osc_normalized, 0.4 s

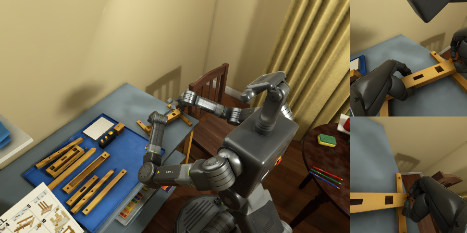R 543 -166 51, -1 -2 -100, 81 -58 1, 10, tips 18 29 107, 18 64 108, 6 43 73, -10 40 63, -22 40 57. L 556 -11 39, -3 -43 -90, -100 8 -1, 30, tips 16 -24 124, 24 -69 125, 7 -69 125, -10 -43 56, -22 -41 51. Base. Camera -166 699 1137, 46 -53 -72, -70 -71 7

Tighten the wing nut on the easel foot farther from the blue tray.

[-0.002, 0.001, 0.167, 0.000, 0.000, 0.000, 0.79, 0.000, 0.000, 0.000, 0.000, 0.000, 0.000, 0.000, 0.000, 0.000, 0.000, 0.001, 0.006, 0.000, 0.000, 0.000, 0.000, 0.000, 0.000, 0.000, 0.000, 0.000, 0.68, 0.000, 0.000, 0.000, 0.000, 0.000, 0.000, 0.000, 0.000, 0.000, 0.000, 0.000, 0.000, 0.000, 0.000, 0.000, 0.000, 0.000, 0.000]
